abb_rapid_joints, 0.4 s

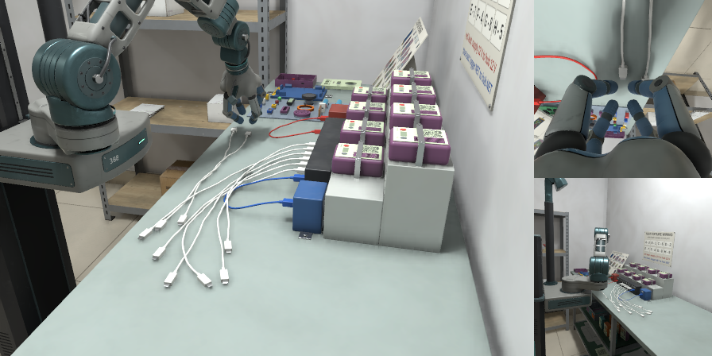R joints 38 -107 38 95 -10 23 -67, 330 407 864, -1 42 -91, -78 56 27, 30, tips 0 -25 158, 24 0 158, 0 24 158, -25 0 158. Torso joints 576. Base. Camera 743 -795 1276, -26 86 -44, 96 28 -1
MoveAbsJ [38.1,-106.8,38.4,95.0,-10.1,23.1,-66.9], vmax, fine, tool0;
g_MoveTo 29.7;
Set_thumb [0.0,-24.6,157.8];
Set_index [24.3,0.0,157.7];
Set_middle [0.0,24.1,157.7];
Set_ring [-24.8,0.0,157.9];
Set_torso [575.8];
Set_base [0.0,0.0,0.0];

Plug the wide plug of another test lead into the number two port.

MoveAbsJ [40.1,-111.0,42.1,95.5,-5.2,17.3,-69.3], vmax, fine, tool0;
Set_index [24.4,0.0,157.7];
Set_middle [0.0,24.0,157.7];
Set_ring [-24.7,0.0,158.0];
